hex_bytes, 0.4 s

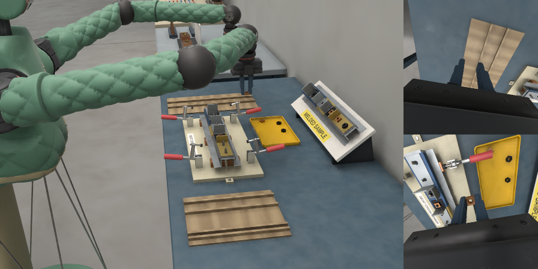R 147 576 1578, 1 100 0, 99 -1 12, 18. L 117 575 1988, 0 100 -1, 11 -1 -99, 26. Base. Camera 748, -2 43 90, 100 4 0

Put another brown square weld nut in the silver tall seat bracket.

9B43BB831800800800FFF800800800800800800C29800800800
